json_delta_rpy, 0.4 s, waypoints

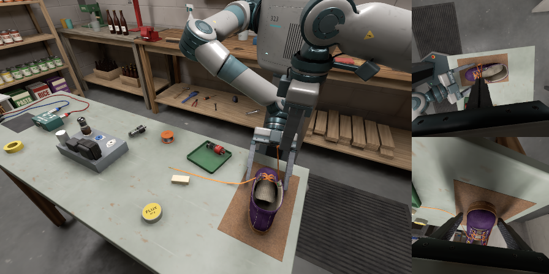R 535 240 27, 66 35 -67, -47 88 0, 102. L 558 272 216, 0 -1 -100, 94 34 0, 2. Base. Camera 943 404 527, -54 -57 -62, -72 69 -2

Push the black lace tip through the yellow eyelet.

{"right": {"position": {"x": -0.2, "y": 0.2, "z": 0.1}}, "left": {"position": {"x": 4.6, "y": -17.5, "z": 9.0}, "rotation": {"roll": 0.3, "pitch": -0.3, "yaw": -6.5}, "grip": 0.00}, "base": {"forward": 0.1, "left": 0.0, "turn_left": 0.0}}
